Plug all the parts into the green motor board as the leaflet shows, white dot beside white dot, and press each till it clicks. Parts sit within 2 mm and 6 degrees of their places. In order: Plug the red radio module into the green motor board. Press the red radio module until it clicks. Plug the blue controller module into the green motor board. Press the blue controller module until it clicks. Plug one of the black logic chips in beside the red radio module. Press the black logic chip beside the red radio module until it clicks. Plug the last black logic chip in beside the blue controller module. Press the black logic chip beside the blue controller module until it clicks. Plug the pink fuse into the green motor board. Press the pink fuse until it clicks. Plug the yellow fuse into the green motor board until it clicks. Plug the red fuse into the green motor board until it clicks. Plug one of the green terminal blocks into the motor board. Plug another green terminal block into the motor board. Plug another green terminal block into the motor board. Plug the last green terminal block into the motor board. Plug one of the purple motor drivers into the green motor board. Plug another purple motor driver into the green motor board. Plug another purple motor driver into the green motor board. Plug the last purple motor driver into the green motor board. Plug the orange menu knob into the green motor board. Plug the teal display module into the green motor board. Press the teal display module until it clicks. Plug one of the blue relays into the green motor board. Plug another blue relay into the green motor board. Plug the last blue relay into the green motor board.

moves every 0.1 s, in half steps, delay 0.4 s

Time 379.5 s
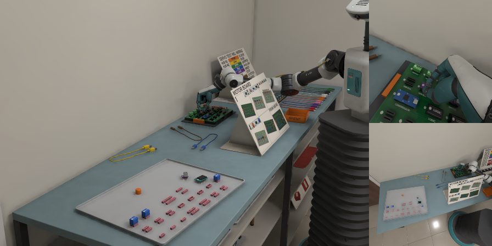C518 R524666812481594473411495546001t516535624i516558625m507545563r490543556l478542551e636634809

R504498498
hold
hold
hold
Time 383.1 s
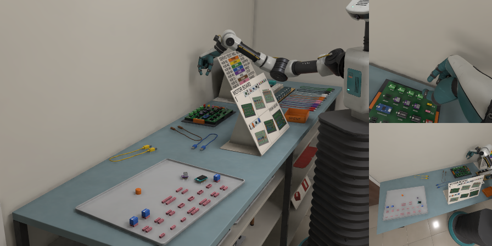C518 R530615834485594470417505556009t515530625i515564625m506544574r490541566l479539559e624611811

R527422494477498498500
R516444488484498499500
R509470490
hold
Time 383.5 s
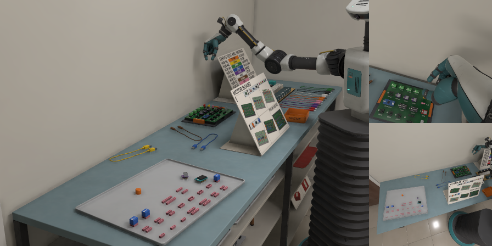C518 R537598838486588455418516556009t515530625i515564625m506544574r490540566l479539560e615599806

hold
hold
hold
hold
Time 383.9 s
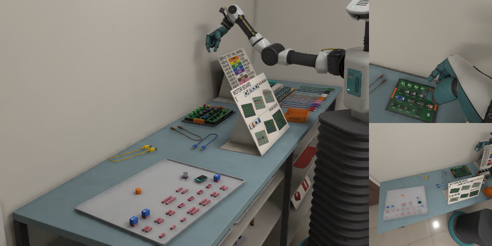C518 R538593837487586450418519554009t515530625i515564625m506544574r490540566l479539560e612593802

R505496494
hold
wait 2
B501501501
B505506503
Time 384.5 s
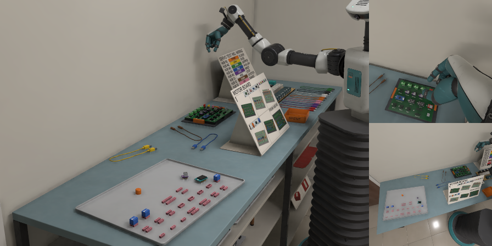C518 R538592837487586451418519554009t515530625i515564625m506544574r490540566l479539560e612593802

B512515508
B520525514
B527535519
B533542523
B538548527
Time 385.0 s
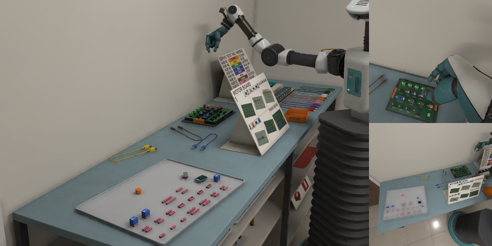C518 R537593835487586450418519554009t515530625i515564625m506544574r490540566l479539560e610593798

B541552529
B541554530
B541554530
B539551528
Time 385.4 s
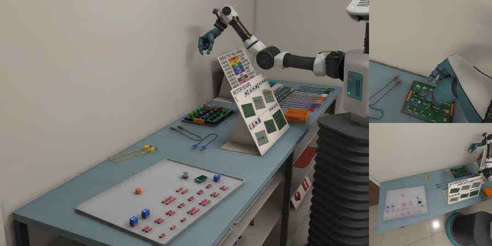C518 R523592806490586450415519549009t515530625i515564625m506544574r490540566l479539560e597593773

B536546525
B532540523
B526532519
B519524514
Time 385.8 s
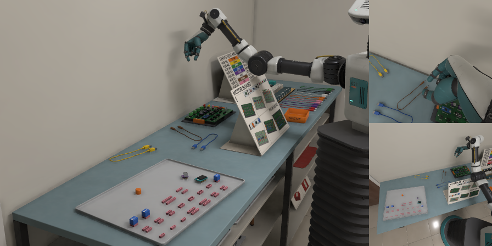C518 R504592759495586449410519540009t515530625i515564625m506544574r490540566l479539560e583593738

B511514507
R509498505
R507498504
hold
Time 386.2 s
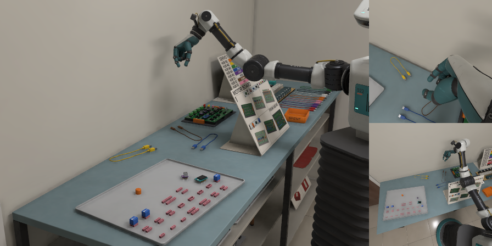C518 R495592733498586449409519536009t515530625i515564625m506544574r490540566l479539560e575593715

hold
hold
hold
hold
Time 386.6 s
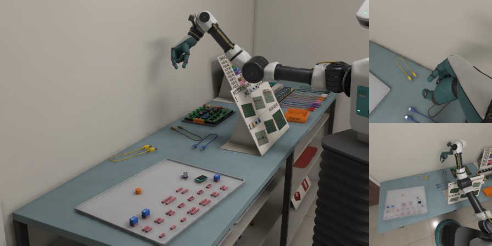C518 R495593731498586449408519535009t515530625i515564625m506544574r490540566l479539560e575593713

hold
R492508476504506496500
R476522449508514491500
R463536415511520488500
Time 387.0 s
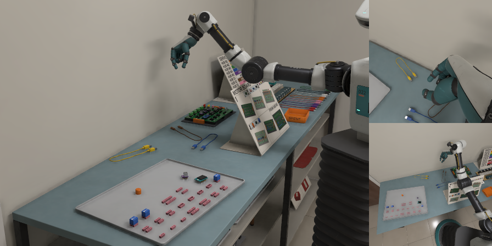C518 R495593729498586449408519535009t515530625i515564625m506544574r490540566l479539560e575593712

R458544403514524488500
R461552394514526488500
R466556394515528489500
R474558395514528491500
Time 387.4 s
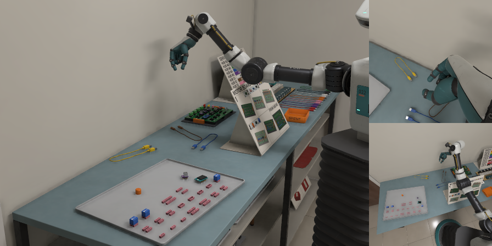C518 R490597722499588453412522543009t515530625i515564625m506544574r490540566l479539560e572596706

R479560395514528494500
R485564392513528495500
R493566391513528498500
R500566392511528499500
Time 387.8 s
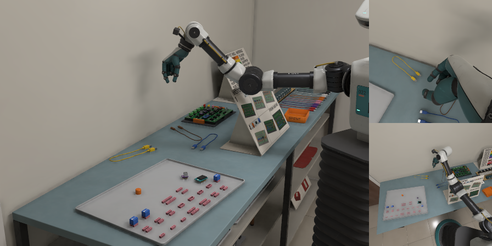C518 R484606705498592460421523557009t515530625i515564625m506544574r490540566l479539560e567605691

R508568393511528502500
R513570396510528504500
R520570397510528504500
R528570398509526505500
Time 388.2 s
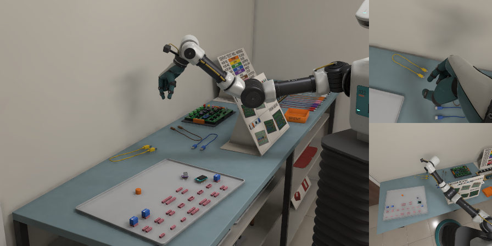C518 R480621683493595470436519574009t515530625i515564625m506544574r490540566l479539560e567615675

R533570401509526508500
R540572402508526510500
R546570404508526510500
R552570407506524511500
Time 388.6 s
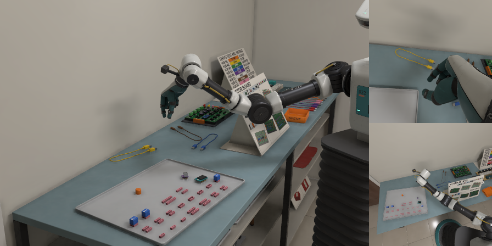C518 R483634664485596478450512586009t515530625i515564625m506544574r490540566l479539560e572626660

R557572411506524511500
R558570421505522513500
R557566431503520511500
R546558450502514510500
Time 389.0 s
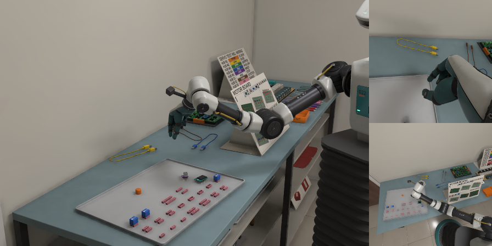C518 R489647648477596485463506593009t515530625i515564625m506544574r490540566l479539560e581636647

R531546466500508506500
R516526485500504503500
hold
hold
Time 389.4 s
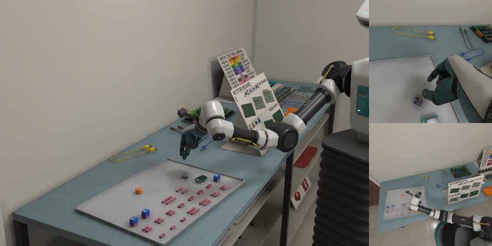C518 R499660633468594492477500597009t515530625i515564625m506544574r490540566l479539560e592645638

hold
hold
hold
R499496501
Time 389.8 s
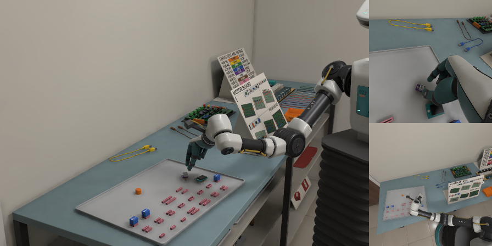C518 R501665631466594493479500598009t515530625i515564625m506544574r490540566l479539560e594646637

hold
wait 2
R498510496
R494522495
R491528495501498499500
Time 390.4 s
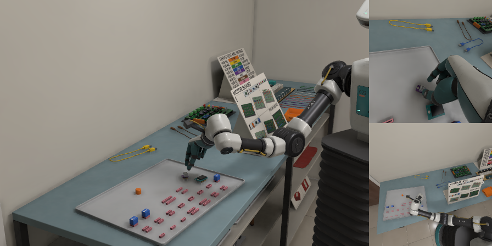C518 R501665631466594493479500598009t515530625i515564625m506544574r490540566l479539560e594646637

R494522497
R496516499
R499512499
hold
hold
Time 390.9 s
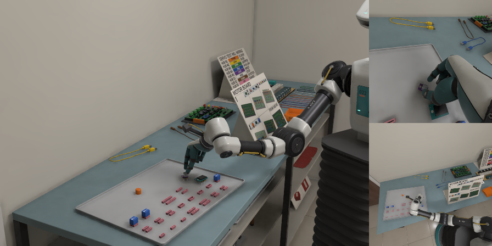C518 R499670630467594493479500598009t515530625i515564625m506544574r490540566l479539560e593645637

hold
Rt500506500i500495500
hold
Rt500506500i501495500
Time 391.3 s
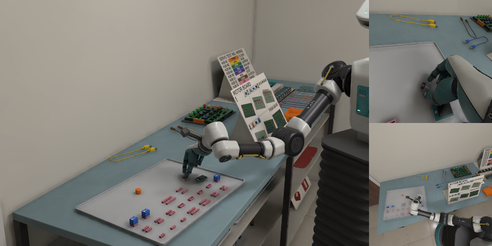C518 R499672630467594493478500598009t515530625i515564625m506544574r490540566l479539560e593645637

Rt500504500i501495500
Rt500506498i501495498r500500499
Rt501511496i501490496m500500497r500500497l500500498
R501496499t502516494i502486494l501500497
R501492499m500500497r500500497
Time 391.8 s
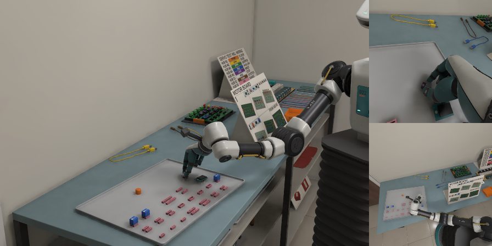C518 R499672630467594493478500598002t515535625i516560626m506544574r490540566l479539560e593645637

R501486499m500500497r500500497l501501497
R503480500m500500497r500500497
R503472500m500500497r500500497l500500498
R500456506m500500497r500500497l500500498
